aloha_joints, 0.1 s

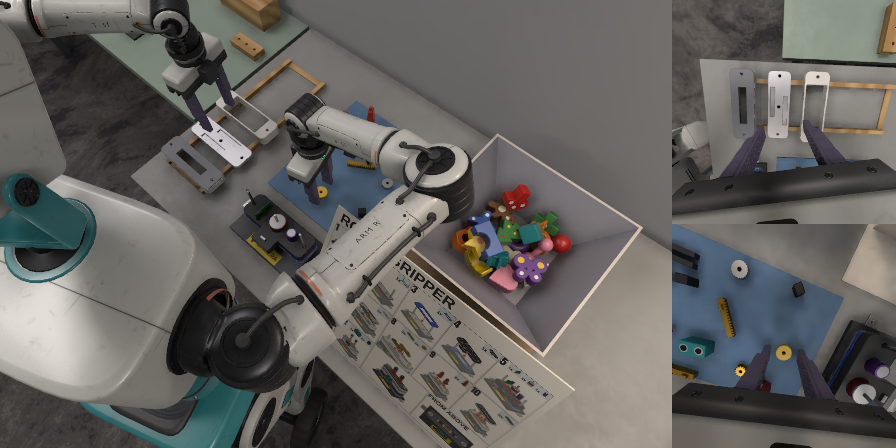R joints 91 30 -111 98 -92 70 -13, 447 -122 27, 0 0 -100, -99 14 0, 48. L joints 104 29 -110 89 -77 77 -44, 500 139 132, 0 0 -100, 98 -18 0, 70. Torso joints 365. Base. Camera 17 -390 900, 37 21 -90, 36 -93 -7
[1.817, 0.507, -1.917, 1.561, -1.347, 1.352, -0.760, 0.55, 1.591, 0.515, -1.929, 1.718, -1.602, 1.225, -0.228, 0.38, 0.365, 0.000, 0.000, 0.000]

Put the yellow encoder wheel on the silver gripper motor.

[1.817, 0.507, -1.917, 1.561, -1.347, 1.352, -0.760, 0.55, 1.577, 0.510, -1.936, 1.711, -1.616, 1.212, -0.224, 0.38, 0.365, 0.000, 0.000, 0.000]
